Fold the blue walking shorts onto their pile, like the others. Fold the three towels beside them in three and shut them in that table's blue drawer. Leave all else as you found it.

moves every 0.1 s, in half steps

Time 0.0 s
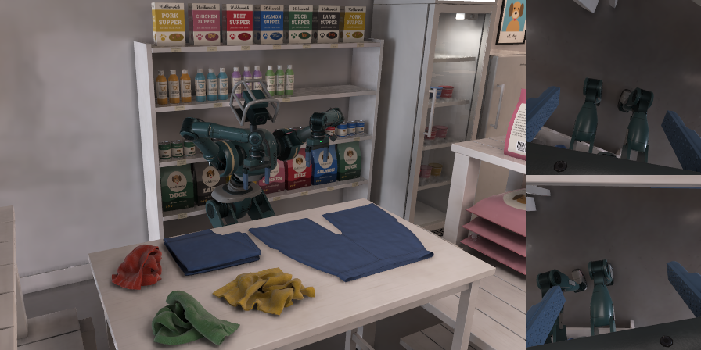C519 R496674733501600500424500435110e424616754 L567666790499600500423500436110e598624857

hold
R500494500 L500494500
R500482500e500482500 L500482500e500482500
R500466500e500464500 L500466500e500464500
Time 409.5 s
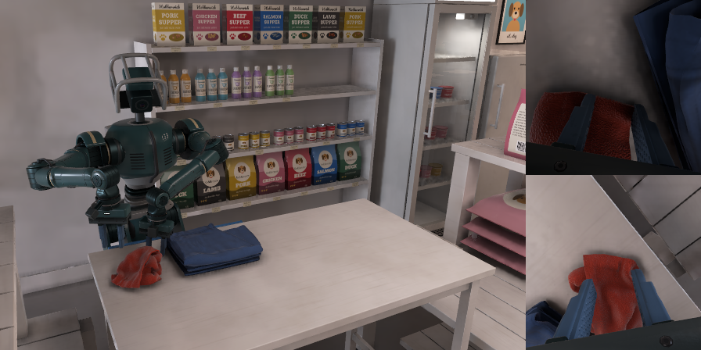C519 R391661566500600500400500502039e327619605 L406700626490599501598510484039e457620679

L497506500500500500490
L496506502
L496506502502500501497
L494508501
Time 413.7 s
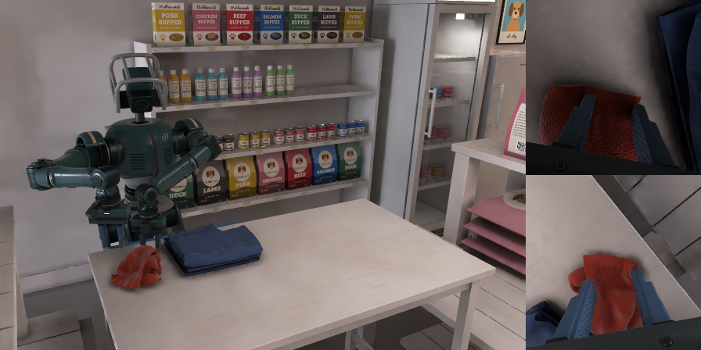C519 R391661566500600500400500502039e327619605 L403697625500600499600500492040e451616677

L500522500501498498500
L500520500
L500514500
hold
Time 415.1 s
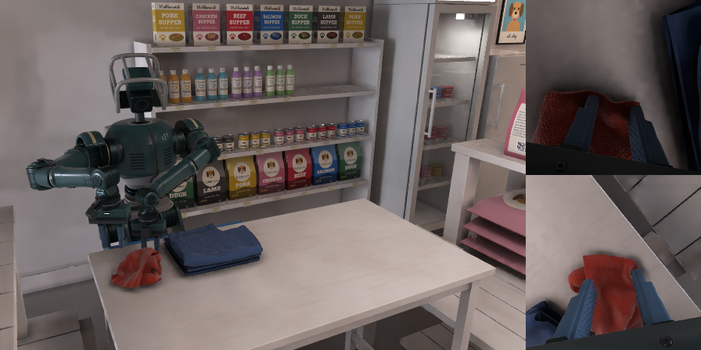C519 R390661566500600500400500502039e327619605 L403700625500600500600500493032e450618676

L500504500500502500496
hold
hold
hold
L502502501501500498496
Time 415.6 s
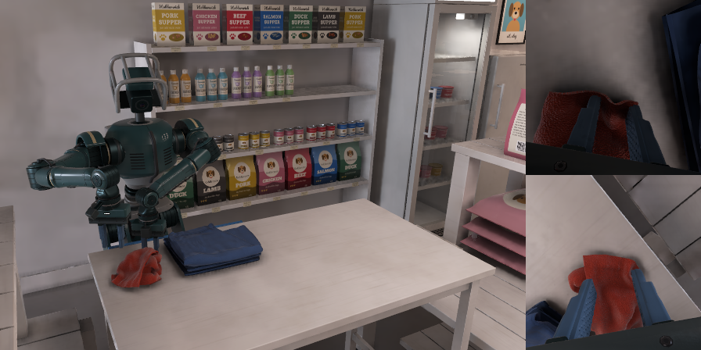C519 R391661566500600500400500502039e327619605 L403700625500600500600500492028e450618676

hold
hold
L500504500500500500500
L500504500500500500496
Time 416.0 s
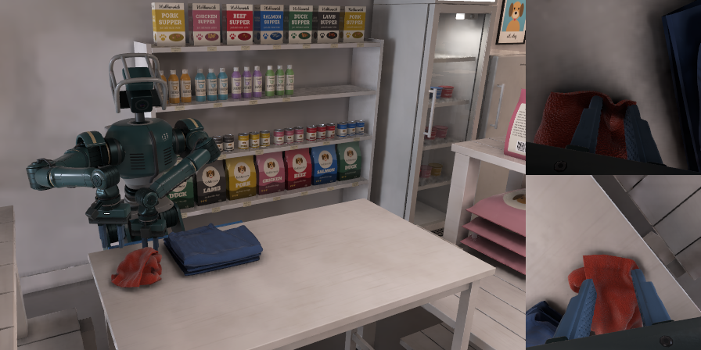C519 R391661566500600500400500502039e327619605 L403700625500600500600500492021e450618676

hold
L502502501500500500497
hold
hold
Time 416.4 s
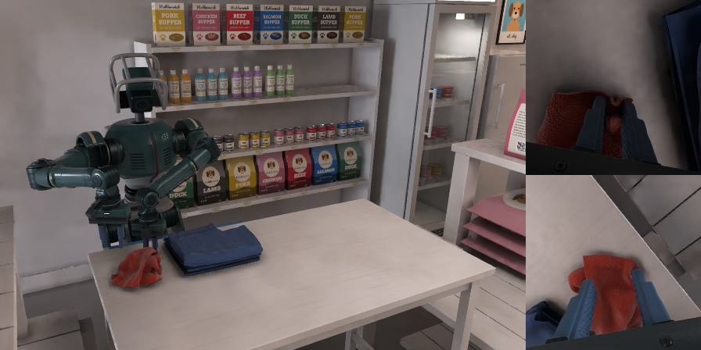C519 R391661566500600500400500502039e327619605 L403700625500600500600500492018e450618676

L500504500500500500497
hold
L500504500500500500497
hold
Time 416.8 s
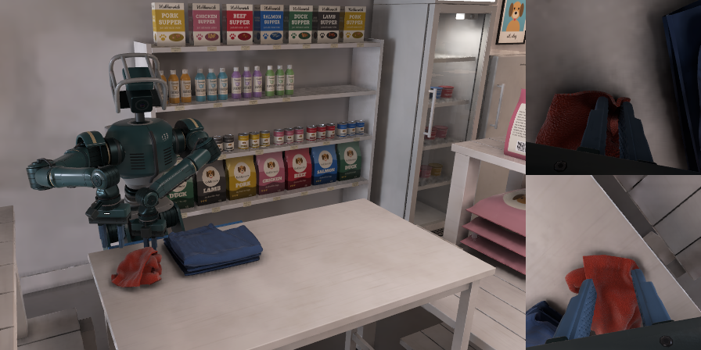C519 R391661566500600500400500502039e327619605 L403700625500600499600500492013e450618676

L500502500501500498494
L500502500501500498494
hold
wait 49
R504506501500502500500 L502502501499502502500e500492500
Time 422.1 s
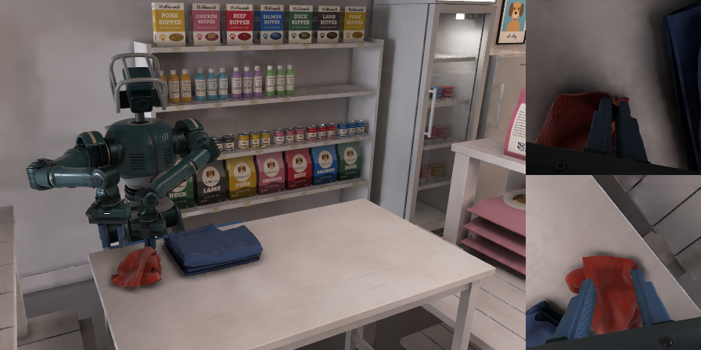C519 R391661566500600500400500502039e327619605 L403700625500600500600500492006e450618676

R509514501500504500500 L502498501496502502500e503486502
R513526502500506500500 L502494501494504501500e509490504
R516534502500508500500 L500492500492506501490
R519538504500510500500 L500490500490508500500
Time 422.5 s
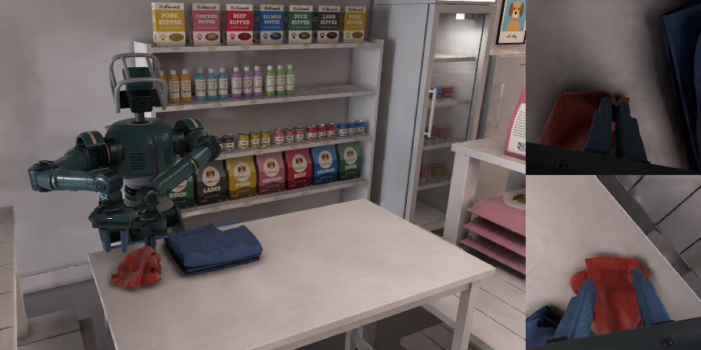C519 R393666566501600500400501506039e329621605 L403699625499600496599500489005e451616677

R520540507500512500500 L500488500487508501500
R519540508500512500500 L500488500489508502500
R516540509500512500500 L500488500489510502500
R517542510500512500500 L500490500489510502500
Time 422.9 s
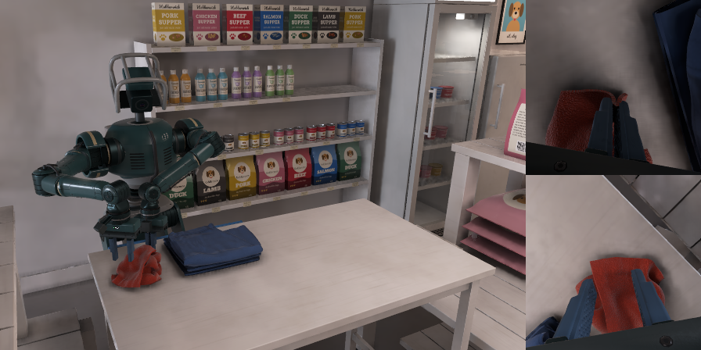C519 R397674567500600500401500515039e331624604 L403697625498599488599500483005e454613679

R517542510500512500500 L499490502489510502500
R515540510500510500500 L500492503490510503500
R511534508500510500500 L499492502492512501500
R509528509500508500500 L499494502493510503500
